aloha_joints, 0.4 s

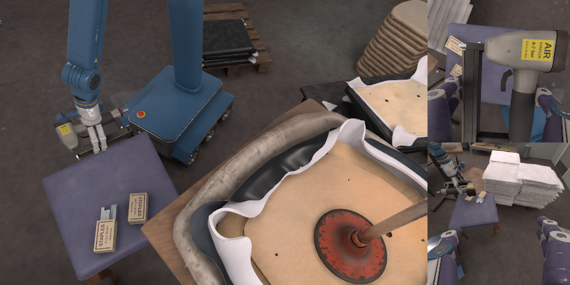R joints 138 45 100 42 -31 -42, 604 -295 945, 48 61 -63, 83 -55 11, 126, tips 0 -75 146, 12 74 147, -12 74 147. L joints 107 -8 77 19 -19 57, 633 147 745, 18 -10 -98, -39 -92 2, 106, tips 0 63 146, 12 -60 147, -12 -60 147. Torso joints 721. Camera 871 695 1479, -49 -24 -84, -52 85 6
[1.863, -0.132, 1.336, 0.338, -0.323, 0.987, 0.84, 0.000, 0.063, 0.146, 0.012, -0.060, 0.147, -0.012, -0.060, 0.147, 2.401, 0.790, 1.741, 0.731, -0.533, -0.737, 1.00, 0.000, -0.075, 0.146, 0.012, 0.074, 0.147, -0.012, 0.074, 0.147, 0.721]

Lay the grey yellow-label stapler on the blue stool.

[1.809, -0.134, 1.296, 0.372, -0.303, 0.950, 0.73, 0.000, 0.038, 0.147, 0.012, -0.038, 0.148, -0.012, -0.037, 0.147, 2.404, 0.795, 1.745, 0.728, -0.530, -0.739, 1.00, 0.000, -0.075, 0.146, 0.012, 0.074, 0.147, -0.012, 0.074, 0.147, 0.721]
